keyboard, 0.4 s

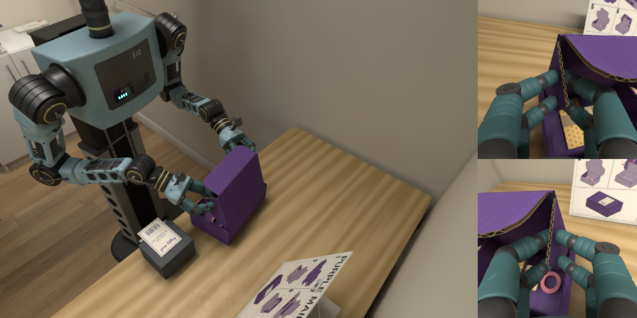R -85 709 526, 87 43 -24, -33 15 -93, 0, tips 19 -8 129, 19 4 127, -19 6 129, -19 -7 131. L 30 707 702, 58 42 -70, -72 -15 -68, 0, tips 19 7 130, 19 -5 129, -19 -6 130, -19 7 132. Base. Camera 865, 0 70 71, 100 0 0

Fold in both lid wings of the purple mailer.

R> a12 f16 w8 k6 e1 l9 index 0 2 1 ring 0 1 -2 L> a12 f16 w8 k7 q1 l10
